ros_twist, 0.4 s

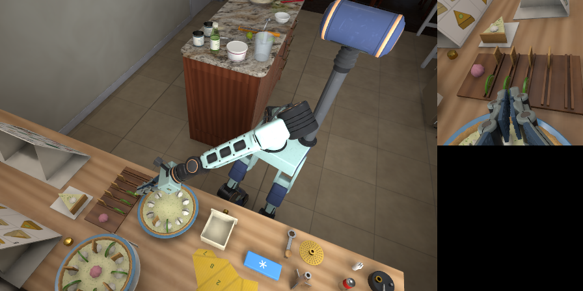R 590 -265 102, 48 -63 -61, -80 -61 0, 3. Base. Camera 806 234 979, -51 -35 -78, -60 80 3

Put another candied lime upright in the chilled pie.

twist: {linear: {x: 0.040, y: 0.112, z: 0.022}, angular: {x: 0.02, y: -0.01, z: 0.67}}
gripper: {position: 0.000}
cmd_vel: {linear: {x: 0.000, y: 0.000}, angular: {z: 0.000}}
